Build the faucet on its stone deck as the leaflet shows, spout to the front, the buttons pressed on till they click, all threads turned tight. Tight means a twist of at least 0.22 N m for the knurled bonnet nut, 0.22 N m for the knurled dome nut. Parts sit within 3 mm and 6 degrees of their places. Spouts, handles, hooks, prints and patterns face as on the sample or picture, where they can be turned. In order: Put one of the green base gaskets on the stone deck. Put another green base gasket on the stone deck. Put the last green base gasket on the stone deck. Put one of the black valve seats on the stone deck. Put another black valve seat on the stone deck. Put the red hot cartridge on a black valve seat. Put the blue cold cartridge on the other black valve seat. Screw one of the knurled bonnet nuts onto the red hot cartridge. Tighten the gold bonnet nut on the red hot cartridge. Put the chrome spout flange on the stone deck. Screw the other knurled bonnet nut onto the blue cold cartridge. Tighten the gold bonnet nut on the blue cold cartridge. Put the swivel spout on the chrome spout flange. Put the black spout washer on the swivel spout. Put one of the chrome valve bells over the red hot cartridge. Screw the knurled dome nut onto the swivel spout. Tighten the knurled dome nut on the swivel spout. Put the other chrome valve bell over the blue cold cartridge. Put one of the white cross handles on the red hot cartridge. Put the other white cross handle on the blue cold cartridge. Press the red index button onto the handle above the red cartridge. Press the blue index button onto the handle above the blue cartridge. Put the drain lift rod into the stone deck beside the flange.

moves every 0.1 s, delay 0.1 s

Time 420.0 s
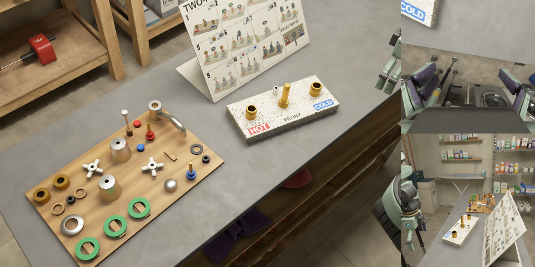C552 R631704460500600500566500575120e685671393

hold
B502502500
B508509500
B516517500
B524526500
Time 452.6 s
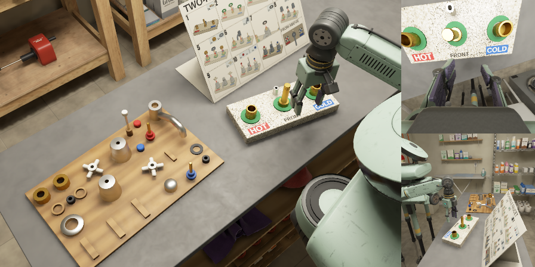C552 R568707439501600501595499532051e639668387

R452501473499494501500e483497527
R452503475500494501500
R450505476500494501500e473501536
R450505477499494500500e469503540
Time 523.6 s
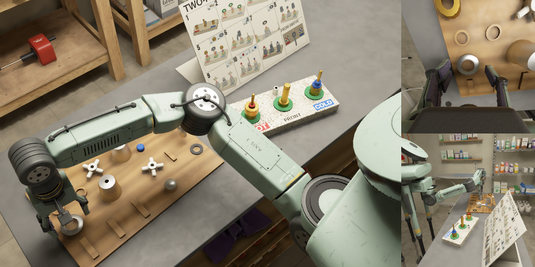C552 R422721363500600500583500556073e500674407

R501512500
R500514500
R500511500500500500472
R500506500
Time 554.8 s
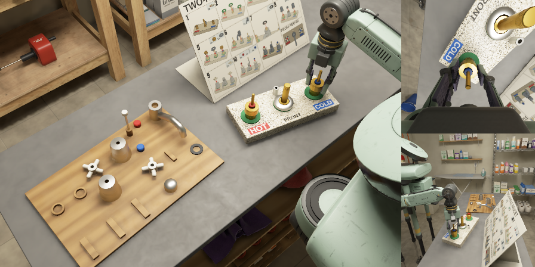C552 R582713465500600500412500548037e637674396

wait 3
R500501500
hold
hold
R500501500500511500500e500494497
R500501500500523500500
R500501500500536500500e498487494
R501501500500546500500
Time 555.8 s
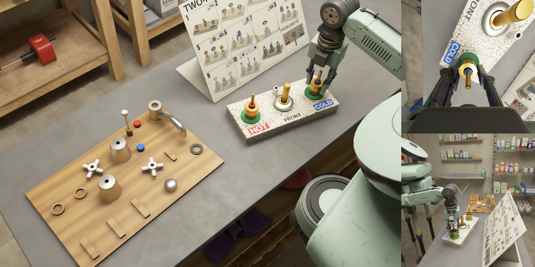C552 R582713465500600500421500561037e637672396

R501501500500552500500e500496497
R501501500500552500500
R501501500500553500500e501501500
R501501500500553500500e501502500
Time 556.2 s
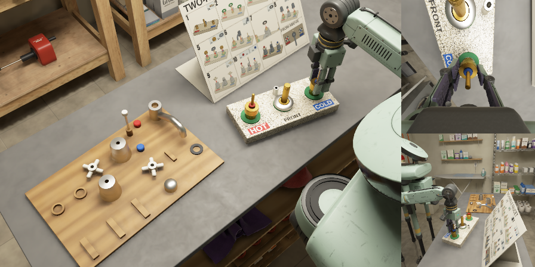C552 R582713465500600500490500599037e636669394

R501501499500552500500
R501501499500553500500e501502500
R501501499500551500500
R501501499500552500500e500500500
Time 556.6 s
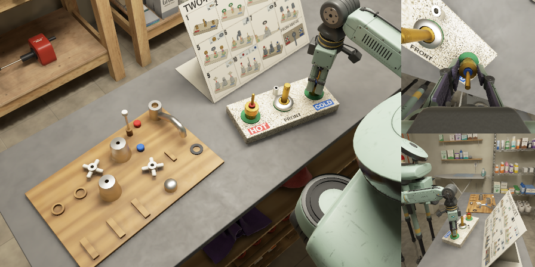C552 R582713465500600500554500584037e636669394

R501501499500552500500e500500500
R501501499500553500500
R500501499500552500500e500502501
R500501499499552500500
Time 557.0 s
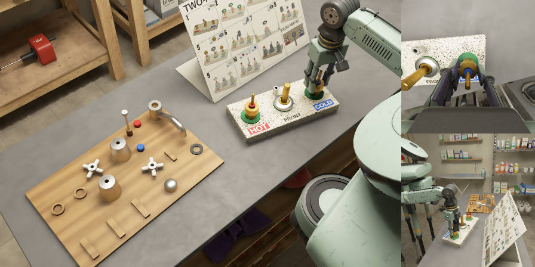C552 R582714465500600501599500514037e636669394

R500501499499551500500e500504502
R500501499499551500500
R500501499500552500500e501502500
R500501499500552500500e501502501
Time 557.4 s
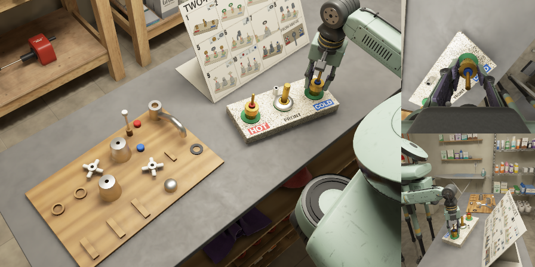C552 R582714465500600500586500449037e636669394

R500501499500552500500
R500501499499551500500e500503502
R500501499500551500500
R500501499500552500500e499497499
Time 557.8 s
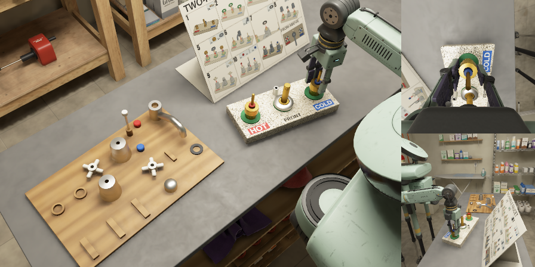C552 R582714465500600500528500404037e636669394

R500501499500552500500e500500500
R500501500500549500500
R500501500500531500500
R500501500500512500500
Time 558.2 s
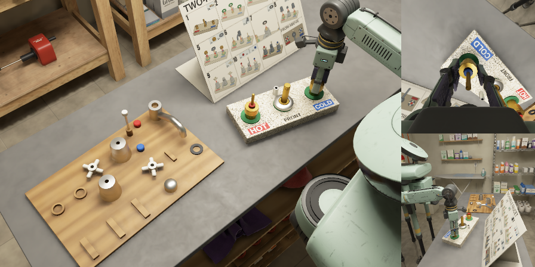C552 R582714465500600500456500410037e636668394

hold
hold
R500500500500492500511
R500501500500482500500
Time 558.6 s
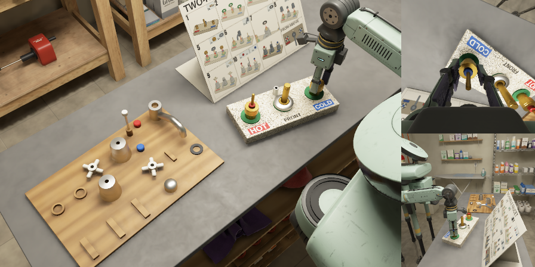C552 R582714465500600500447500415037e636668394

R500500500500467500500e502510504
R500500500500453500500
R499500500500447500500e502516507
R499500500500446500500
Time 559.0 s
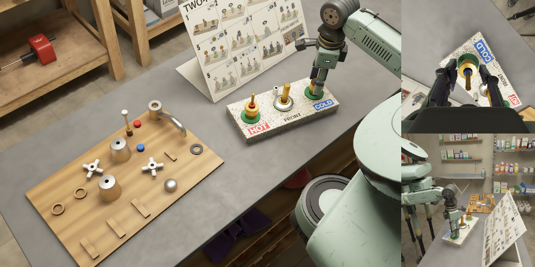C552 R582714465500600500499500400048e637674396

R500500500500446500500e500502501
R500500500499446500500e500499500
R500500500500446500500e499495499
R500500500500446500500e500498499
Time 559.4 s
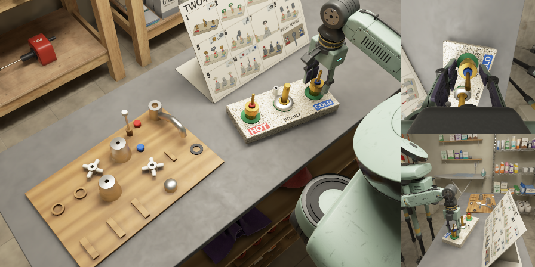C552 R582714464500600500563500422048e637675396

R501500500500446500500e500504502
R500500500500445500500e500500500
R499500500500446500500e500499500
R500500500500446500500e499497500
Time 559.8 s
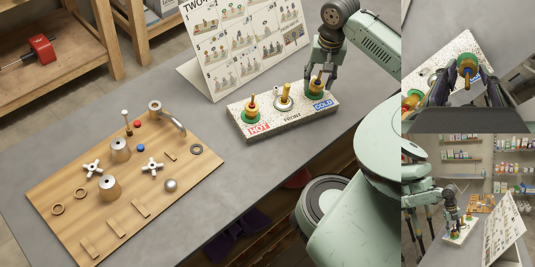C552 R582714465500600500600500492048e637675396

R500500500500446500500e500498499
R500500500500447500500e500504502
R500500500500446500500e500499499
R500501500500445500500e500500500
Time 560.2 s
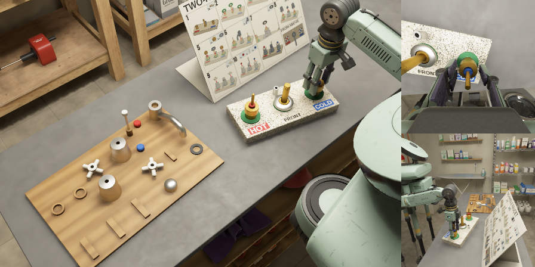C552 R582714464500600500569500572048e637675396

R500499500500446500500e500502501
R500500500500446500500e500500500
R500500500500446500500e500501500
R500500500500445500500e500496498
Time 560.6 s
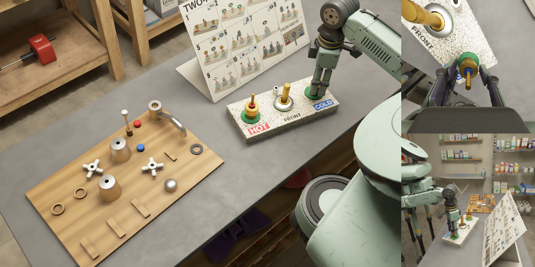C552 R582714465500600500507500600048e637675397

R500500500500445500500e500499500
R500500500500446500500e501504501
R500501500500446500500e500499499
R500500500500446500481e500500500
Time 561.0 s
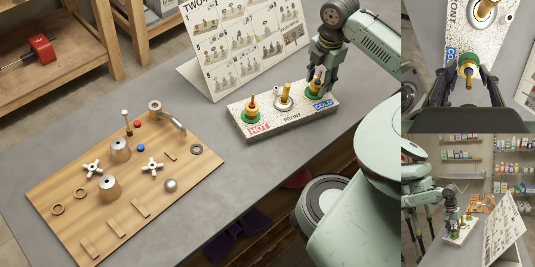C552 R582714464500600500426500568048e637675396

R500499500500445500500e500496498
R500500500500448500500e500500500
R500500500500468500500
R500500500500488500500
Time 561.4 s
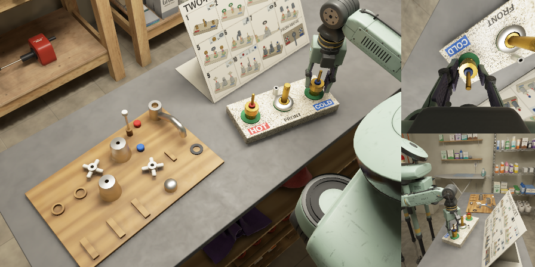C552 R582714465500600500400500499038e637675397

R500500500500498500500
hold
hold
hold
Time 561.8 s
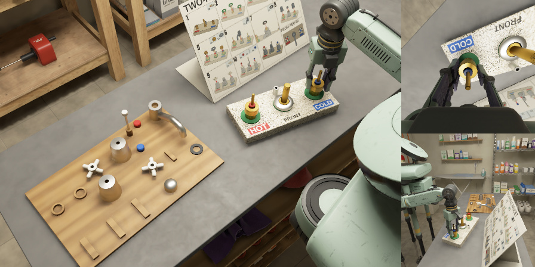C552 R582714465500600500400500495037e637675397

R500500500500511500500e500495497
R500500500500523500500
R500500500500537500500e499488494
R501500500500546500500e498484493
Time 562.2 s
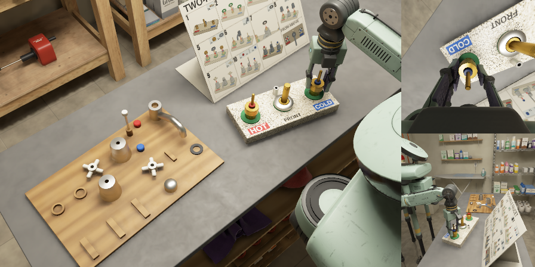C552 R582714465500600500401500510037e637674396

R501500500500550500500
R501500500500552500500e500498498
R500500500500553500490
R500500499500552500500e501500499
